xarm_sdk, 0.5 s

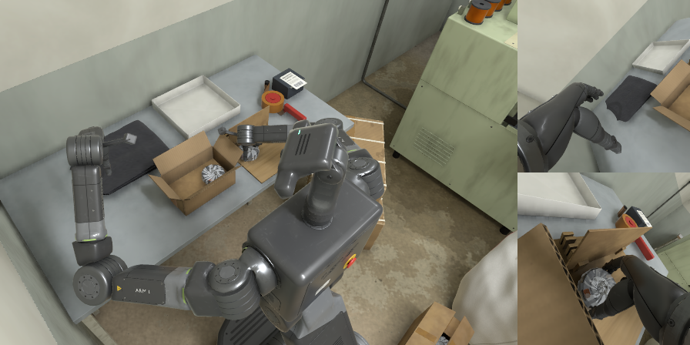R 564 -324 835, 0 0 -100, 54 -84 0, 85, tips 15 -3 125, 23 98 126, 6 97 125, -10 40 62, -21 40 56. L 573 231 1207, 18 -9 -98, -92 34 -20, 96, tips 15 12 123, 21 -106 124, 4 -106 125, -13 -107 122, -28 -104 102. Base. Camera -232 426 2049, 44 -45 -78, -68 -74 5
right.set_servo_cartesian([563.6, -324.0, 835.3, -179.9, -0.1, 32.5])
right.set_gripper_position(753)
right.move_thumb(15.2, -2.8, 125.2)
right.move_index(23.3, 97.6, 126.5)
right.move_middle(6.1, 97.0, 125.2)
right.move_ring(-10.0, 40.3, 62.1)
right.move_little(-21.3, 39.7, 55.9)
left.set_servo_cartesian([572.9, 230.9, 1207.2, -168.4, -1.3, -110.4])
left.set_gripper_position(850)
left.move_thumb(15.0, 12.0, 123.1)
left.move_index(21.1, -105.7, 124.2)
left.move_middle(4.0, -106.2, 125.3)
left.move_ring(-12.5, -106.9, 121.5)
left.move_little(-28.1, -104.4, 102.2)
base.move(0.0, 0.0, 0.0)

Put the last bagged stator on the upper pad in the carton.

right.set_servo_cartesian([561.3, -324.5, 867.9, -179.9, -0.1, 32.5])
right.set_gripper_position(621)
right.move_thumb(15.8, 16.6, 126.7)
right.move_index(22.8, 90.1, 127.8)
right.move_middle(6.1, 84.2, 124.2)
right.move_ring(-9.9, 41.3, 57.7)
right.move_little(-21.0, 40.4, 52.5)
left.set_servo_cartesian([573.1, 230.7, 1207.1, -168.4, -1.3, -110.4])
base.move(0.0, -0.2, 0.0)
